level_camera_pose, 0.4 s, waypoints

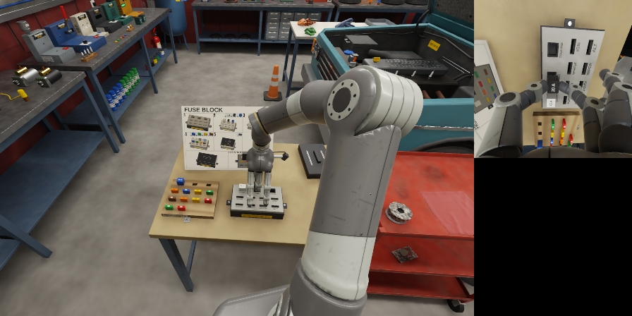R 84 691 570, 0 100 -6, -6 -6 -100, 15, tips 0 -20 175, 30 94 176, 0 19 178, -30 108 170. Camera 790, 0 70 72, 100 0 0
R521673392500600494494494400015t500500500i500500500m500500500r500500500

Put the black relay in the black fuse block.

R521674393499600490494490401001t500521491m500465483
